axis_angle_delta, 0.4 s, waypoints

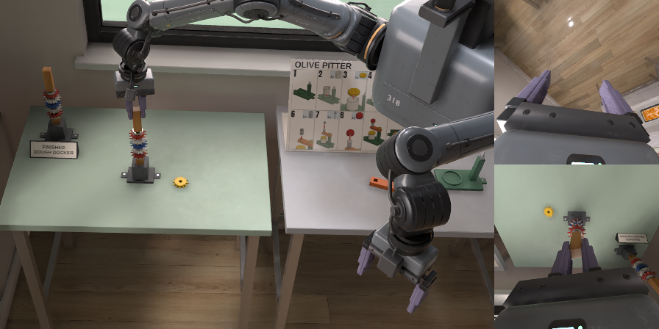R 479 -579 244, 0 0 -100, 84 -55 0, 22. L 593 245 461, 0 0 -100, 0 100 0, 94. Base. Camera 1263 458 1390, -54 -44 -72, -69 72 7

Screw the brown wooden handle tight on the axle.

right position: 0.0 0.0 0.1; rotation: 0.00 0.00 -1.00 24.2; gripper: 2.0
left position: 0.0 0.0 0.0
base: 0.0 0.0 0.0
